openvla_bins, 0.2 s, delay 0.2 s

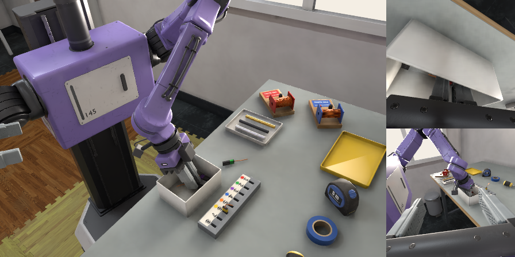R -363 27 650, 91 -22 35, 41 49 -76, 94. L -1 134 816, 44 77 46, 36 -62 69, 11. Camera 1452, -7 -76 -65

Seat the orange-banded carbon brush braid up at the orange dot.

128 128 128 128 128 128 255 136 113 111 106 98 132 21
